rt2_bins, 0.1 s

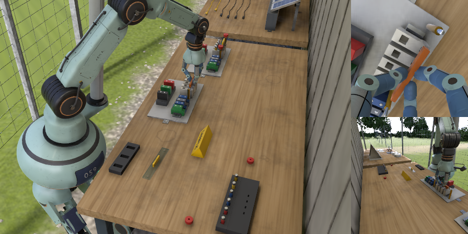R 153 529 83, -4 1 -100, 95 32 -3, 10, tips 0 -11 148, 12 8 147, -11 8 146. Base. Camera 895 -664 935, -46 65 -60, 82 57 0

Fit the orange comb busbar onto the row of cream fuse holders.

0 128 128 127 126 128 128 255 128 128 128 128 128 128 128 128 128 128 128 128
